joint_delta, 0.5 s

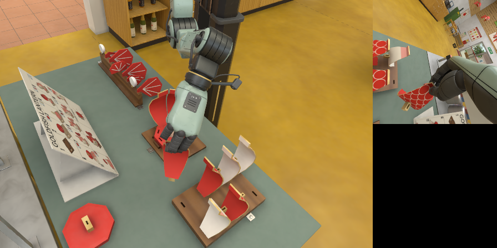R joints -80 22 97 -29 -87 7, 282 573 1053, 31 -17 -94, 51 86 2, 0, tips 19 46 148, 30 66 150, 8 65 150, -13 51 68. Torso joints 787. Base. Camera 440 966 1584, -29 -62 -73, -93 37 6

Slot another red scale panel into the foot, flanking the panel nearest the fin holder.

R643403707770488167501t501511497i499495498m499495498r500500500 B500500500
